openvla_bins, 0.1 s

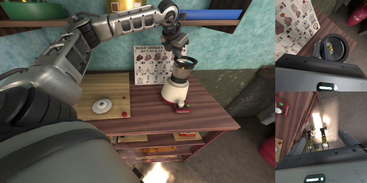R 332 86 172, 0 75 66, 75 44 -50, 110. L 205 -186 472, 51 39 77, 53 57 -63, 11. Head 42 42. Camera 435, 0 -75 -66

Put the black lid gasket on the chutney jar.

128 128 128 128 128 128 255 128 128 128 128 128 128 0 128 128
